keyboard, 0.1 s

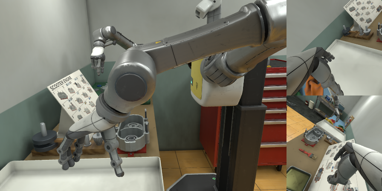R -257 205 1157, -1 100 -1, -11 -1 -99, 36, tips 13 15 134, 16 87 135, 7 47 80, -11 43 71. L -115 274 382, 0 100 0, 94 0 -34, 104, tips 9 10 133, 25 -112 135, 6 -113 135, -11 -113 131. Base. Camera 1243, -1 30 96, 100 4 0

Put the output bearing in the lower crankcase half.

R> a13 w20 e3 x1
